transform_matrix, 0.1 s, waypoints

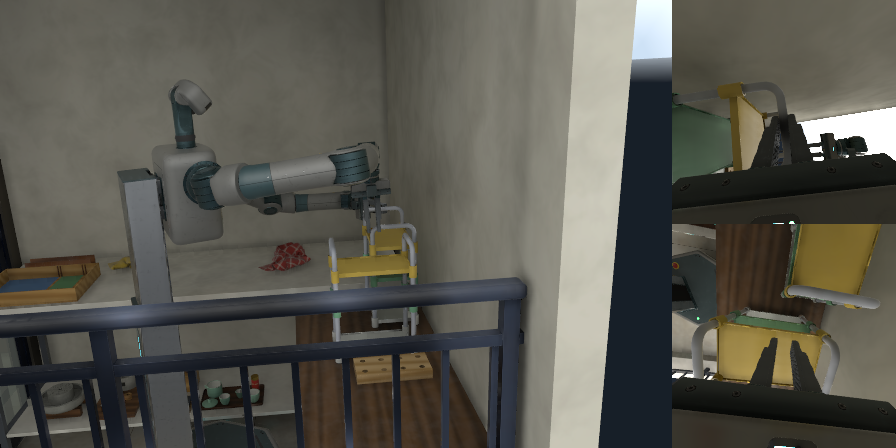R 599 -248 410, 5 -2 -100, 94 -34 5, 22. L 799 50 386, 15 -99 4, -1 4 100, 15. Base. Camera -284 -1939 972, 39 88 -27, 91 -41 -5
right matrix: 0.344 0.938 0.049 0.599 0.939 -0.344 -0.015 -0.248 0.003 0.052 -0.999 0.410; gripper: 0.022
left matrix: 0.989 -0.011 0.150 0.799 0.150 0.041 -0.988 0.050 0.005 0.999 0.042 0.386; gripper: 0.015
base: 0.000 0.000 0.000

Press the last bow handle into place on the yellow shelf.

right matrix: 0.355 0.934 0.039 0.602 0.935 -0.354 -0.019 -0.247 -0.004 0.043 -0.999 0.408
left matrix: 0.989 -0.007 0.150 0.799 0.150 0.013 -0.989 0.050 0.005 1.000 0.014 0.370; gripper: 0.000
